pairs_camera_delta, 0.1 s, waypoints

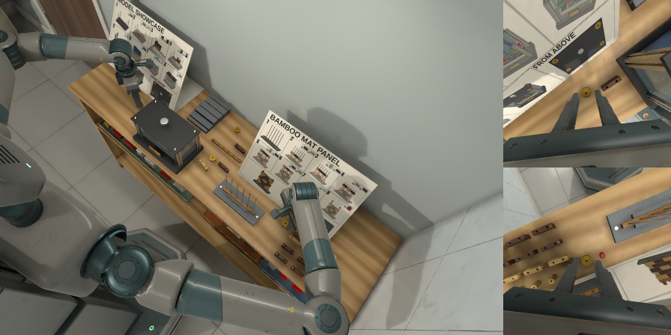R 126 190 1149, -9 44 89, -34 -86 39, 38. L -467 -276 1325, -9 44 89, 36 85 -38, 38. Base. Camera 1141, 9 -44 -89

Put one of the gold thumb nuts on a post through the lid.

R: position x=-1 y=+1 z=+1 | L: position x=-2 y=+7 z=+18 grip=+10 | base forward=+0 left=+0 turn_left=-0.1
